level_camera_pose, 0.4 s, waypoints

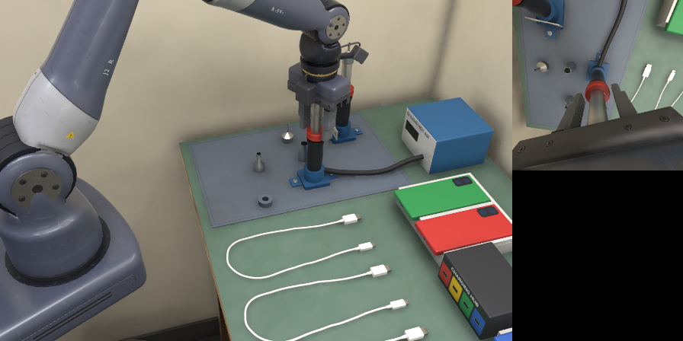R 100 627 844, 0 100 0, 69 0 -73, 46. Base. Camera 760, -2 66 76, 100 2 0
R525657461500600500569500427046 B500500500

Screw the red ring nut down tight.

R525657461500600499585500447046
